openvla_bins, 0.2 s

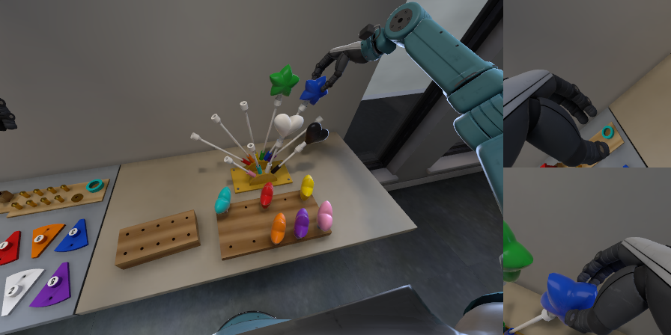R 212 -261 591, -46 65 60, -23 -74 63, 36, tips 15 21 124, 24 72 125, 6 72 125. L -450 -62 333, 1 67 75, 22 73 -65, 36, tips 15 -22 125, 24 -72 125, 6 -73 125. Base. Head -13 48. Camera 626, 0 -67 -74

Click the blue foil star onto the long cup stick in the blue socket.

128 128 128 128 128 128 131 128 125 128 128 131 128 128 131 128 128 128 128 128 128 128 94 128 128 128 128 128 128 128 128 128 128 128 128 128 128
